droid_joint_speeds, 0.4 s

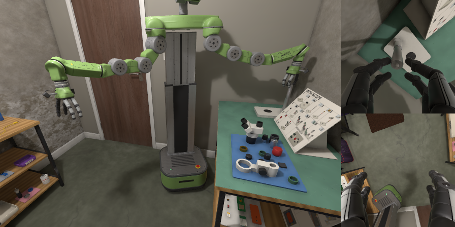R joints 58 44 36 23 145 124 -154, 432 -696 998, 15 2 -99, -58 -81 -10, 126, tips 18 -74 147, 18 74 147, -18 74 147, -18 -74 147. L joints 81 64 0 41 124 137 159, 163 806 1007, -7 -3 -100, 39 -92 0, 29, tips 19 22 146, 18 -23 147, -18 -22 147, -18 23 147. Torso joints 738. Base. Camera 1266 -223 1348, -90 9 -42, 11 99 -3

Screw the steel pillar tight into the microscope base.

[0.00, 0.01, -0.01, 0.00, 0.00, 0.00, 0.00, 0.00, 0.000, 0.000, 0.000, 0.000, 0.000, 0.000, 0.000, 0.000, 0.000, 0.000, 0.000, 0.000, 0.00, -0.01, 0.02, -0.01, 0.01, -0.02, -0.17, 0.97, 0.000, -0.054, -0.029, 0.000, 0.078, -0.048, 0.000, 0.078, -0.047, 0.000, -0.078, -0.046, 0.000, 0.000, 0.000, 0.000]
